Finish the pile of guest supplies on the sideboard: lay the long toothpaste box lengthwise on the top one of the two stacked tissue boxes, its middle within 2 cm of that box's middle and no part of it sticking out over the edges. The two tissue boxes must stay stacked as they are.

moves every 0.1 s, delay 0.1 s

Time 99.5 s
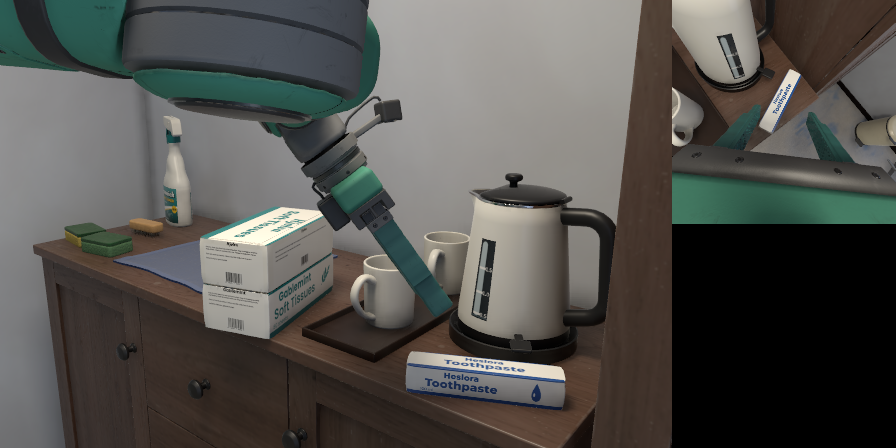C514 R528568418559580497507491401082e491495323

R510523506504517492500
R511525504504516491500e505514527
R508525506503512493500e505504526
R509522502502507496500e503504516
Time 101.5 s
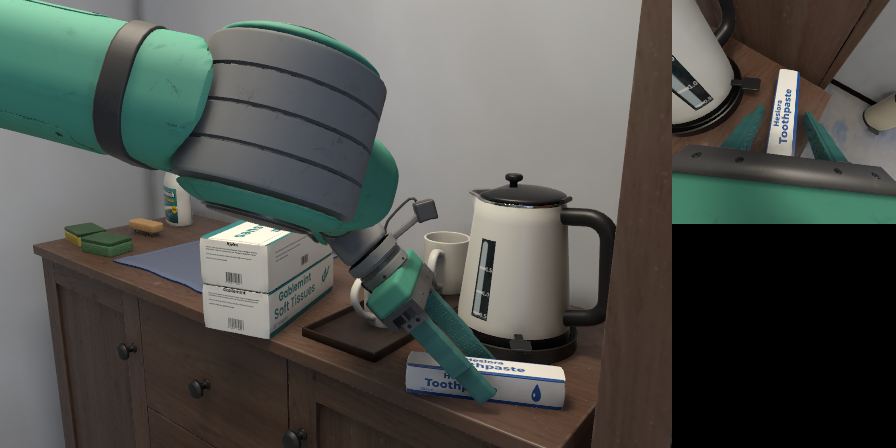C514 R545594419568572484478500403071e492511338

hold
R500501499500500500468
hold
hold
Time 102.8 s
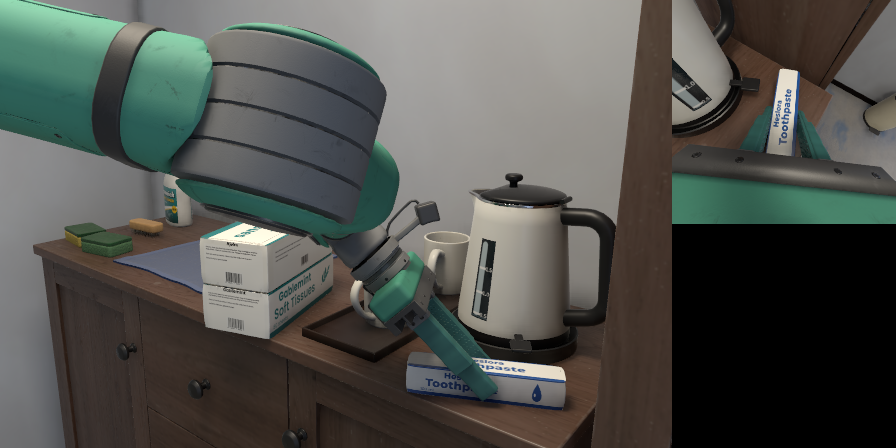C514 R545594418568572485478500403041e492512338

R495471502500496500500
R491464503500493500500e502472487
R487463505500491500500e501470486
R485467506500490500500e500474486
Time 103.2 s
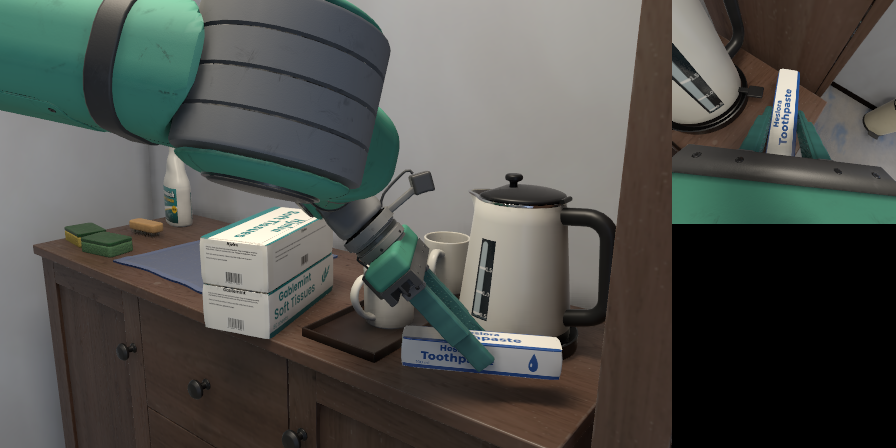C514 R543583419569572488483500401041e493504335

R485474506500492500500e499480489
R487481505500494500500
R492490503
hold
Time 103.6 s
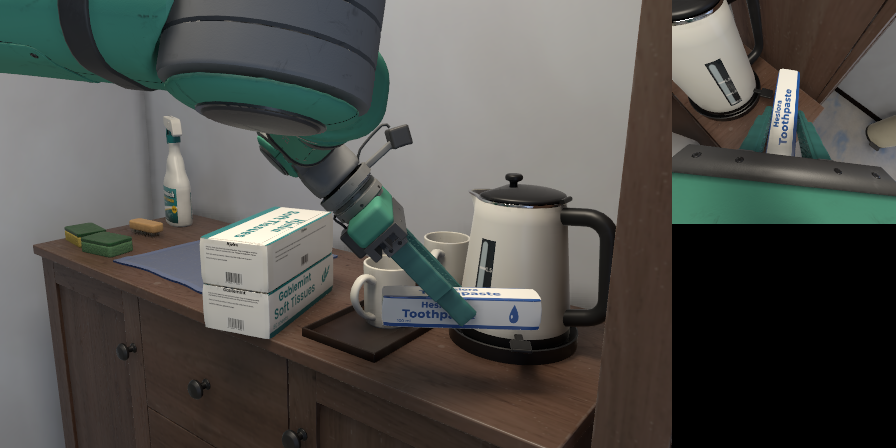C514 R537571422570572497495500400041e493496330

hold
hold
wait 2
R501501500
hold
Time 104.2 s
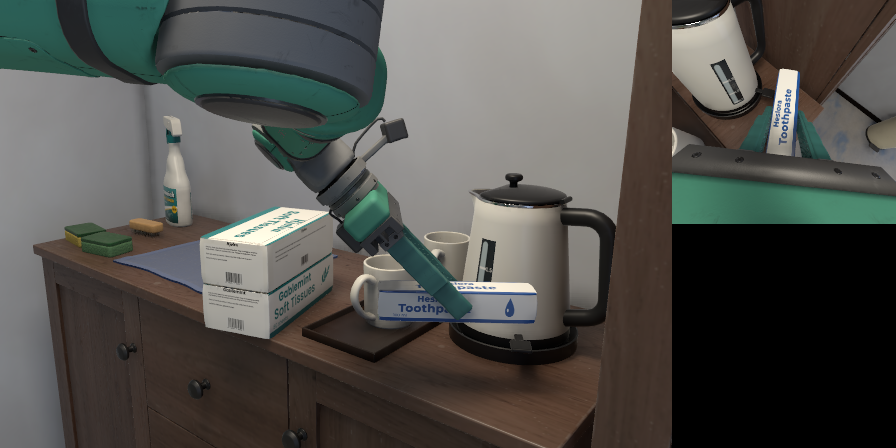C514 R536570422570572497496500400041e493495330

hold
hold
R491492503500497500500
R481482508500493500500
R471474513500488500500
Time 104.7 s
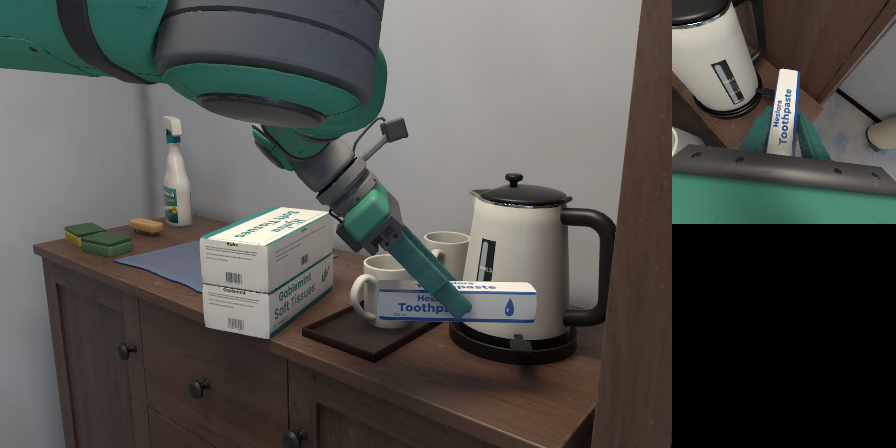C514 R535569422570572498498500400041e493495330

R464471518500485500500e499476495
R459472522500483500500e499475497
R458474526500481500500e499478500
R458478528500480500500e500482502
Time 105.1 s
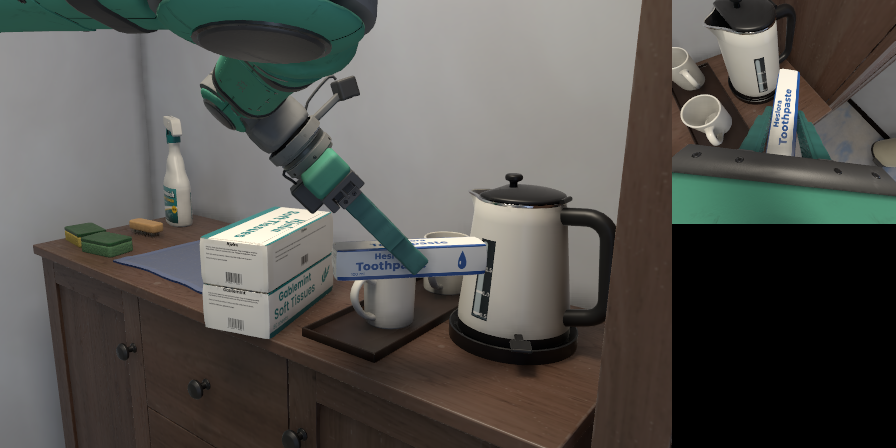C514 R520557429569572513518500402041e492486328

R459481530500480500500e500484505
R461485532500480501500e501486508
R463487534500480501500e502488510
R464489537500480500500e503490514
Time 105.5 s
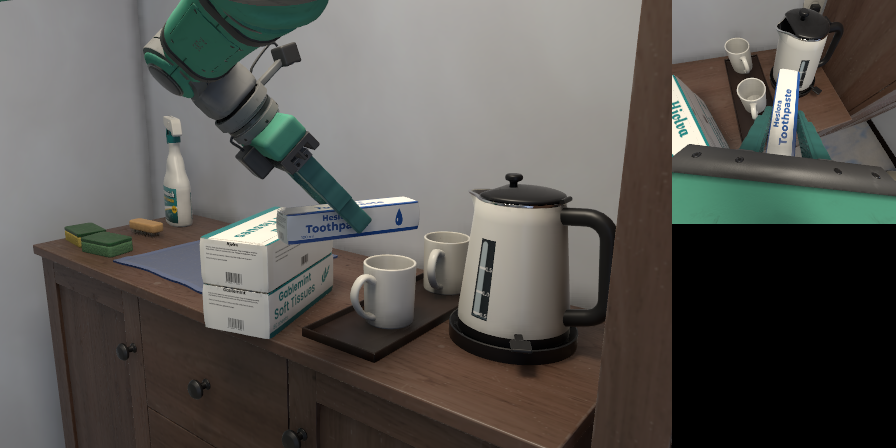C514 R503548441562572532546500411041e493480330

R465491538500480500500e503491517
R467492541500480500500e504493520
R470494544500480500500e504495522
R473498546501481500500e504497525
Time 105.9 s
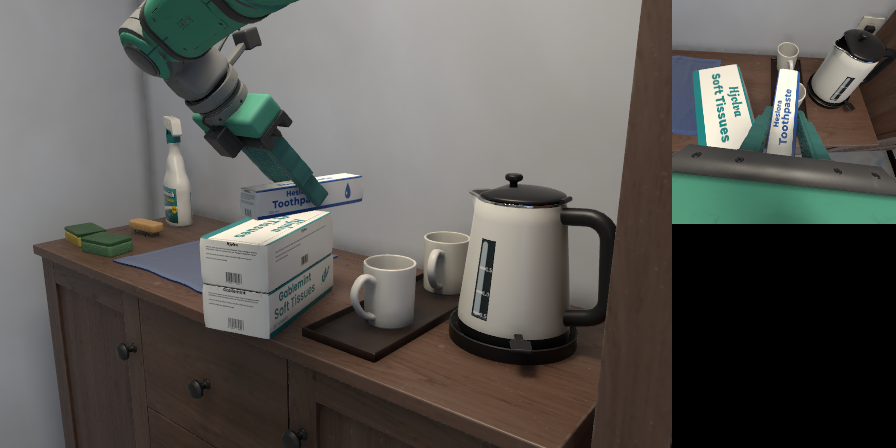C514 R487544458550572548570499428041e494476338

R476500545501483501500e504499526
R480504542500485501500e503502526
R485508538500487500500e503504525
R489513533501489500500e502508521
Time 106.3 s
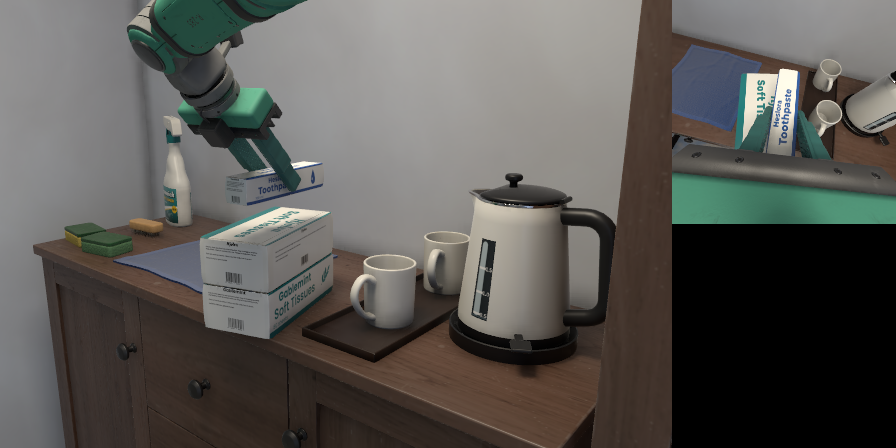C514 R476544476536572559586500448041e495476350

R492517527501491500500
R496521518500494500500
R498522510500496500500
R499520504
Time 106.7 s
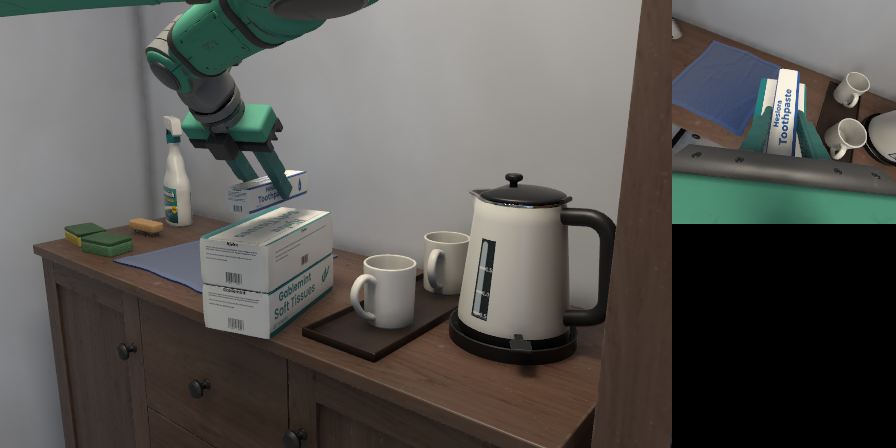C514 R473550488528572563592500460041e496481358

R500516501e500511501
R500513501e500507501
R500509500e500504500
Re500501500
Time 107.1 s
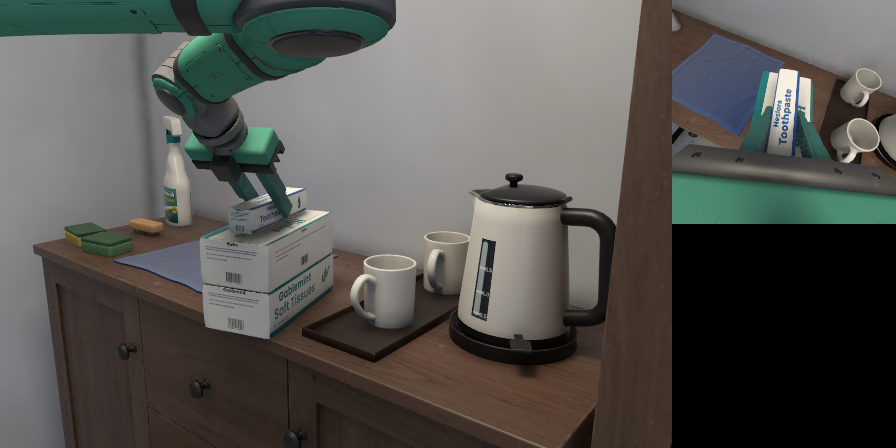C514 R472557489526572564592500462041e496487359

hold
R500502500500500500497
hold
R500501500
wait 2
R500501500500500500529
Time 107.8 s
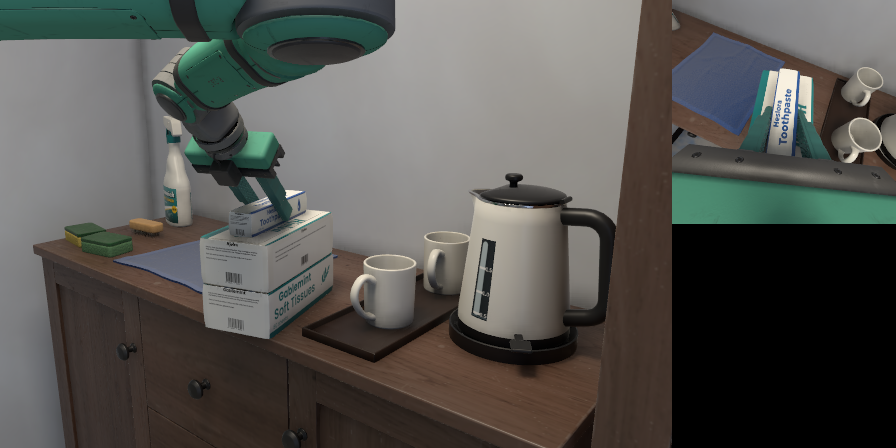C514 R472558489527572564592500462041e496487359

hold
hold
hold
R499498497
R497491492
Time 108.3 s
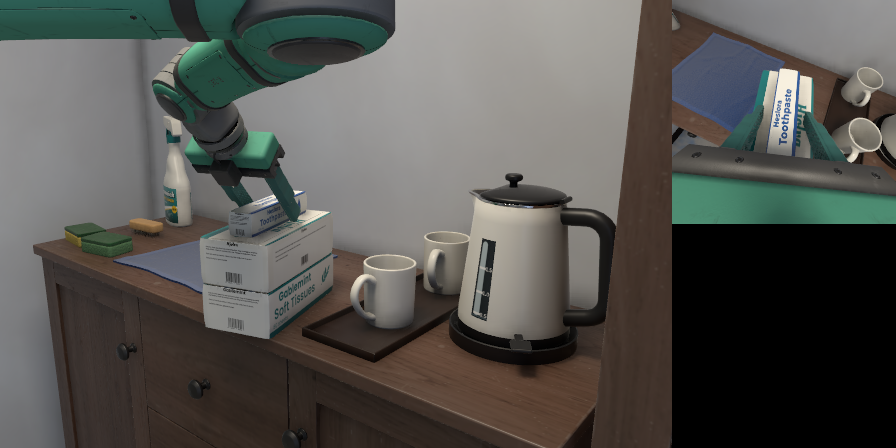C514 R472558490527572564592500462070e496487359

R494482486500500500519
R492474481e498475483
R490468477500500500540e497469480
R489466474500500500524e495468476
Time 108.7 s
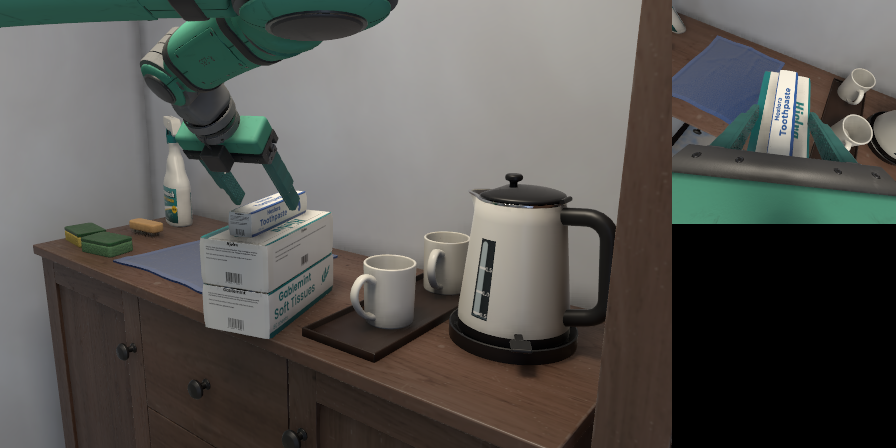C514 R470551484526572564592500462089e496482354

R489468474500500500513e494469476
R490472476
R491477480500500500503
R493483485
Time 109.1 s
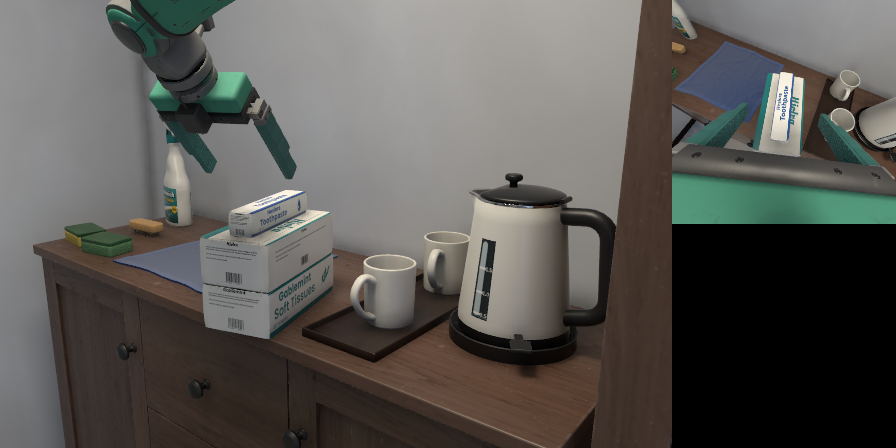C514 R466537473527572564592500462125e494470344

R496489490
hold
hold
hold
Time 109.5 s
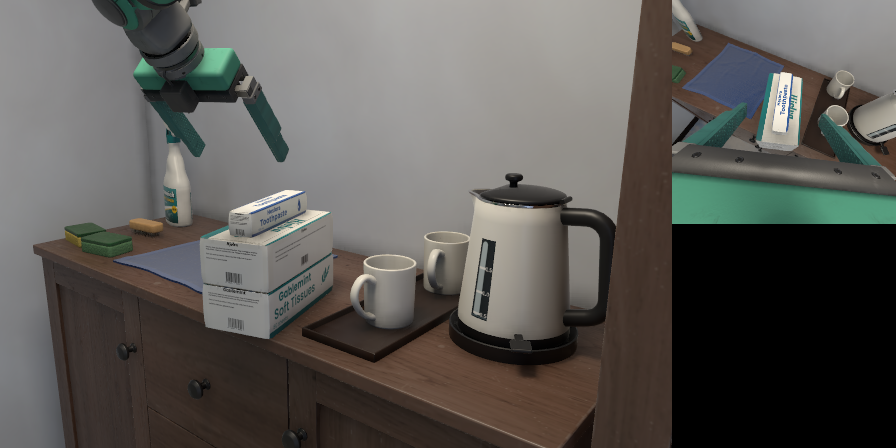C514 R464531468527572565592500462128e493465340

R500501500
hold
hold
hold
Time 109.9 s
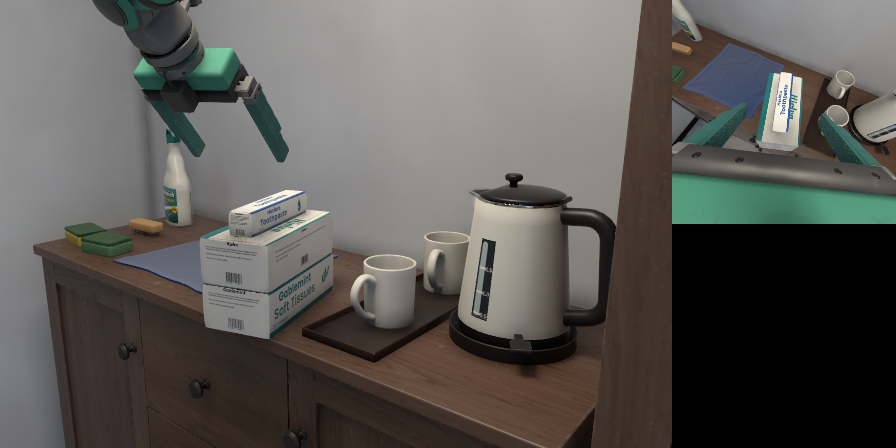C514 R464531469527572564592500462128e493465340

hold
hold
hold
hold
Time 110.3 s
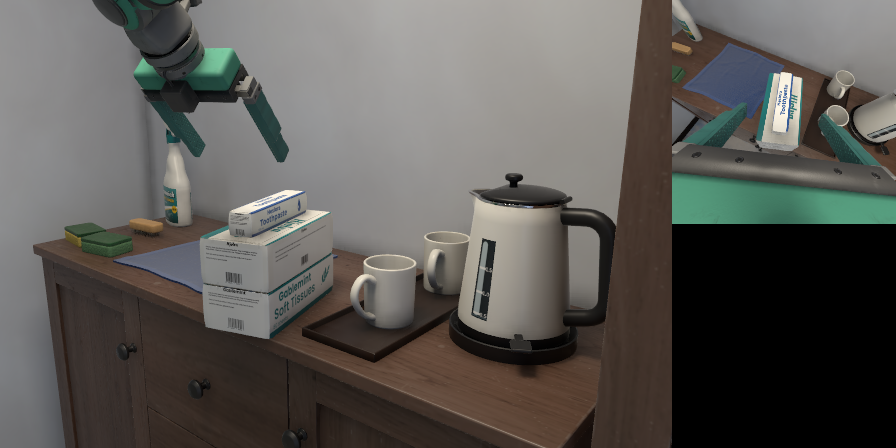C514 R464531469527572564592500462128e493465340

done
